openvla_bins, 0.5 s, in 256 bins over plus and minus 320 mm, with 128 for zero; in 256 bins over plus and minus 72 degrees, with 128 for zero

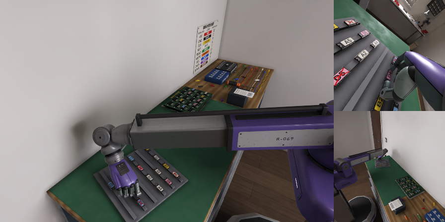R -135 294 710, -5 85 53, 67 42 -61, 14, tips 17 24 104, 17 70 105, 6 36 86, -9 31 78, -18 32 70. Base. Camera 654, 2 -83 -55

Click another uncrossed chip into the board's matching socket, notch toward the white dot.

128 126 127 128 128 128 0 128 131 127 129 125 127 128 127 125 128 127 126 129 127 125 128 128 128
